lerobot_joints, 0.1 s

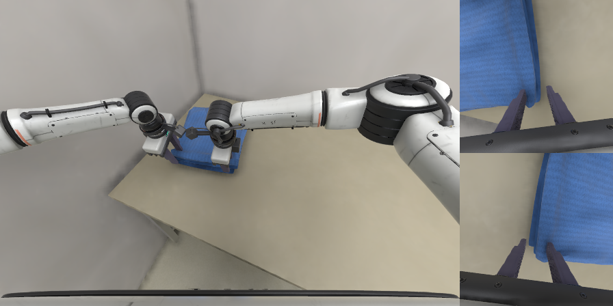R joints 89 5 -107 81 -103 73 0, 514 9 875, 24 -5 -97, 95 -18 24, 45. L joints 82 42 -97 92 74 -68 -46, 550 201 876, 24 -5 -97, -95 18 -24, 45. Torso joints 403. Base. Head 0 50. Camera 147 0 1367, 64 0 -77, 0 -100 0
{"right_j1.pos": 88.6, "right_j2.pos": 5.4, "right_j3.pos": -106.9, "right_j4.pos": 80.6, "right_j5.pos": -103.2, "right_j6.pos": 72.6, "right_j7.pos": 0.3, "right_grip.pos": 35, "left_j1.pos": 82.5, "left_j2.pos": 41.6, "left_j3.pos": -97.4, "left_j4.pos": 92.5, "left_j5.pos": 74.0, "left_j6.pos": -67.5, "left_j7.pos": -45.9, "left_grip.pos": 35, "t1.pos": 402.6, "forward.pos": 0.0, "left.pos": 0.0, "turn_left.pos": 0.0, "pan.pos": 0.1, "tilt.pos": 50.0}

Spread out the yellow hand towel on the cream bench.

{"right_j1.pos": 89.9, "right_j2.pos": 6.9, "right_j3.pos": -104.1, "right_j4.pos": 81.2, "right_j5.pos": -98.0, "right_j6.pos": 75.2, "right_j7.pos": -2.7, "right_grip.pos": 35, "left_j1.pos": 84.7, "left_j2.pos": 40.5, "left_j3.pos": -96.2, "left_j4.pos": 91.8, "left_j5.pos": 78.8, "left_j6.pos": -73.2, "left_j7.pos": -47.3, "left_grip.pos": 35, "t1.pos": 403.0, "forward.pos": 0.0, "left.pos": 0.0, "turn_left.pos": 0.0, "pan.pos": 0.0, "tilt.pos": 50.0}
